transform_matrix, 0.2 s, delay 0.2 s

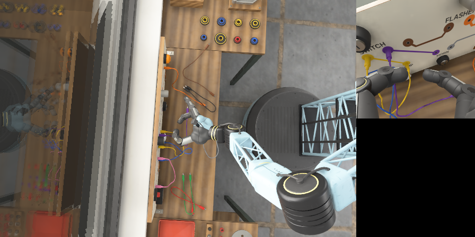R 792 37 163, 81 -16 -56, -34 -91 -24, 24, tips 0 -25 158, 30 124 157, 0 23 160, -30 125 157. Base. Camera 793 118 1467, 0 -9 -100, -100 -3 1
matrix: 0.470 -0.344 0.813 0.792 -0.390 -0.907 -0.159 0.037 0.792 -0.242 -0.560 0.163; gripper: 0.024; thumb: 0.000 -0.025 0.158; index: 0.030 0.124 0.157; middle: 0.000 0.023 0.160; ring: -0.030 0.125 0.157
base: 0.000 0.000 0.000

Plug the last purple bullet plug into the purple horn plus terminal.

matrix: 0.410 -0.618 0.671 0.778 -0.440 -0.778 -0.447 -0.002 0.799 -0.112 -0.591 0.136; gripper: 0.025
